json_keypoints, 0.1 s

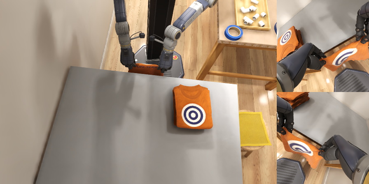R 295 -211 813, -7 22 -97, 99 -14 -11, 0, tips 19 40 125, 22 55 127, 4 54 124, -12 46 122, -28 49 109. L 327 -54 812, -16 -10 -98, -97 21 14, 0, tips 12 -40 123, 22 -55 127, 1 -56 126, -12 -47 122, -28 -49 109. Base. Camera 931 -215 1890, -39 2 -92, 7 100 -1
{"right": {"points": [303.6, -237.5, 929.9, 285.0, -209.2, 814.3, 304.7, -212.0, 812.2], "thumb": [19.1, 39.8, 124.9], "index": [22.3, 55.0, 127.0], "middle": [3.9, 53.7, 123.5], "ring": [-12.4, 46.4, 121.9], "little": [-27.6, 49.3, 109.3]}, "left": {"points": [346.6, -42.5, 929.9, 317.3, -52.4, 813.6, 336.9, -56.6, 810.7], "thumb": [12.2, -40.1, 123.3], "index": [21.9, -55.2, 126.8], "middle": [1.1, -55.5, 125.7], "ring": [-12.3, -47.2, 121.9], "little": [-28.0, -49.3, 109.1]}, "base": [0.0, 0.0, 0.000]}

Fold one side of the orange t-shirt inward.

{"right": {"points": [308.9, -238.1, 928.7, 289.4, -209.7, 813.3, 309.0, -212.5, 811.0], "thumb": [21.9, 85.0, 96.8], "index": [17.5, 23.5, 110.8], "middle": [4.7, 45.1, 119.2], "ring": [-12.4, 46.6, 122.0], "little": [-27.5, 49.3, 109.3]}, "left": {"points": [352.3, -44.4, 929.4, 322.1, -53.2, 813.1, 341.5, -57.3, 810.2], "thumb": [21.8, -81.3, 97.8], "index": [18.5, -26.4, 112.1], "middle": [4.7, -41.8, 118.5], "ring": [-12.3, -48.0, 121.9], "little": [-27.9, -50.1, 109.1]}, "base": [0.0, -0.1, 0.000]}
